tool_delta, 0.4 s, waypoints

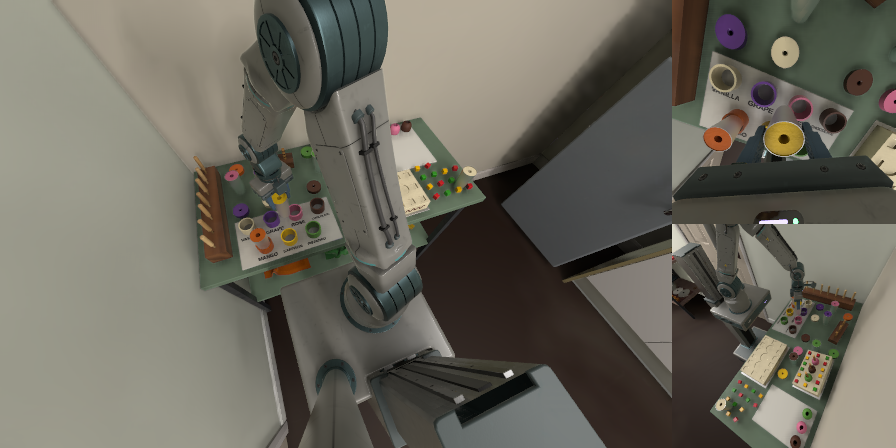R -178 591 412, 0 100 0, 68 0 73, 50. Base. Camera 733, 0 88 48, 100 0 0

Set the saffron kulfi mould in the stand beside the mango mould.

R469475498501500496490 B500500500
